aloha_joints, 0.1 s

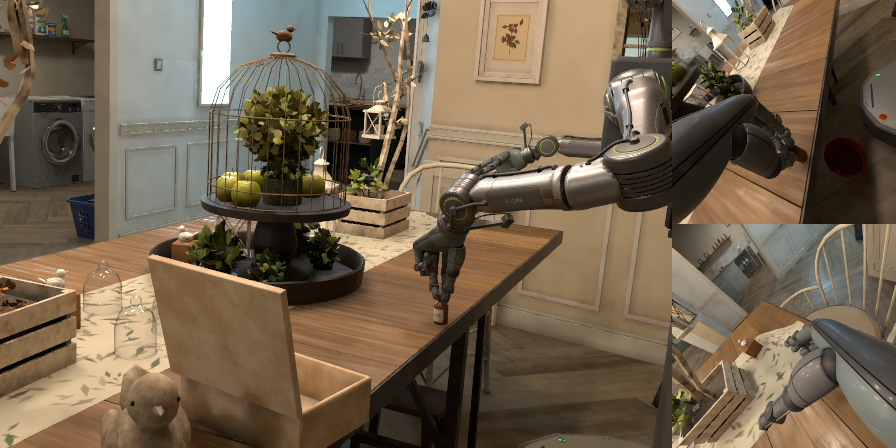R joints -4 68 100 67 -30 87, 617 -578 195, 59 69 -43, 65 -72 -26, 114, tips 18 -13 147, 25 124 148, 5 125 149, -15 125 145, -33 123 122. L joints -22 74 114 95 -48 -48, 368 511 66, 0 1 -100, -61 79 1, 7, tips 19 -41 147, 28 -65 148, 7 -68 148, -12 -51 67, -26 -49 61. Torso joints 722. Camera -90 1992 499, 43 -88 -19, -89 -44 6
[-0.392, 1.298, 1.998, 1.661, -0.838, -0.839, 0.06, 0.019, -0.041, 0.147, 0.028, -0.065, 0.148, 0.007, -0.068, 0.148, -0.012, -0.051, 0.067, -0.026, -0.049, 0.061, -0.076, 1.185, 1.747, 1.169, -0.520, 1.520, 1.00, 0.018, -0.013, 0.147, 0.025, 0.124, 0.148, 0.005, 0.125, 0.149, -0.015, 0.125, 0.145, -0.033, 0.123, 0.122, 0.722]

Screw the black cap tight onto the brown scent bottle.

[-0.235, 1.205, 1.866, 1.786, -1.204, -1.263, 0.00, 0.019, -0.060, 0.141, 0.026, -0.057, 0.145, 0.007, -0.060, 0.144, -0.012, -0.051, 0.067, -0.025, -0.049, 0.061, -0.074, 1.185, 1.747, 1.167, -0.522, 1.522, 1.00, 0.018, -0.013, 0.147, 0.025, 0.124, 0.148, 0.005, 0.125, 0.149, -0.015, 0.125, 0.145, -0.033, 0.123, 0.122, 0.722]
